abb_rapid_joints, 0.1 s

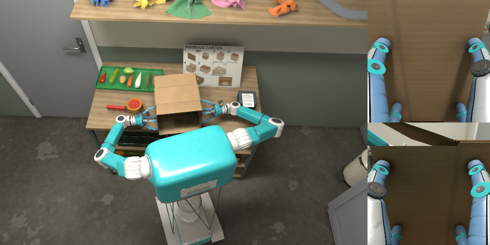R joints 14 65 -36 106 -16 46 -153, 392 -210 131, 20 98 1, 69 -14 -71, 126, tips 0 -73 123, 74 0 123, 0 72 123, -73 0 123. L joints 39 38 -45 76 -33 67 -143, 450 91 103, -18 -98 0, -70 13 70, 126, tips 0 73 123, 73 0 123, 0 -73 123, -73 0 123. Torso joints 471. Base. Camera -575 224 1642, 51 -16 -84, -30 -95 0
T_ROB_R: MoveAbsJ [14.5,65.5,-35.8,106.4,-16.1,45.7,-153.0], vmax, fine, tool0;
T_ROB_R: g_MoveTo 126.1;
T_ROB_R: Set_thumb [0.0,-73.2,122.9];
T_ROB_R: Set_index [73.7,0.0,122.9];
T_ROB_R: Set_middle [0.0,72.5,123.3];
T_ROB_R: Set_ring [-73.1,0.0,123.3];
T_ROB_L: MoveAbsJ [38.9,38.5,-45.4,75.5,-32.8,67.2,-143.3], vmax, fine, tool0;
T_ROB_L: g_MoveTo 126.1;
T_ROB_L: Set_thumb [0.0,72.8,123.1];
T_ROB_L: Set_index [72.7,0.0,122.9];
T_ROB_L: Set_middle [0.0,-72.7,123.0];
T_ROB_L: Set_ring [-72.7,0.0,122.9];
Set_torso [471.4];
Set_base [0.0,0.0,0.0];

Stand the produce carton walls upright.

T_ROB_R: MoveAbsJ [14.9,65.0,-36.3,106.7,-16.4,45.0,-152.9], vmax, fine, tool0;
T_ROB_R: Set_thumb [0.0,-72.6,123.0];
T_ROB_R: Set_index [72.3,0.0,123.1];
T_ROB_R: Set_middle [0.0,72.2,123.6];
T_ROB_R: Set_ring [-72.6,0.0,124.0];
T_ROB_L: MoveAbsJ [38.9,38.4,-45.4,75.5,-32.8,67.2,-143.3], vmax, fine, tool0;
T_ROB_L: g_MoveTo 125.8;
T_ROB_L: Set_thumb [0.0,72.4,122.8];
T_ROB_L: Set_index [72.3,0.0,122.7];
T_ROB_L: Set_middle [0.0,-72.4,123.0];
T_ROB_L: Set_ring [-72.2,0.0,122.7];
Set_base [0.2,0.0,0.0];
